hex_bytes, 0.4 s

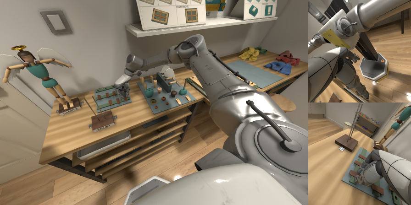R -194 468 508, 6 99 -13, -90 0 -44, 2, tips 16 38 134, 17 65 135, 7 47 80, -11 43 71. L -434 282 -14, 0 100 0, -95 0 33, 104, tips 9 10 133, 25 -112 135, 6 -113 135, -11 -113 131. Base. Head -26 46. Camera 500, 0 72 69, 100 0 0

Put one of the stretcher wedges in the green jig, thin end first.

7E58037C1800800800FFF80D81D7F480C7D87F48018017C28008027C7800800800800800800000800800800800800800800800800800800800800800800800800
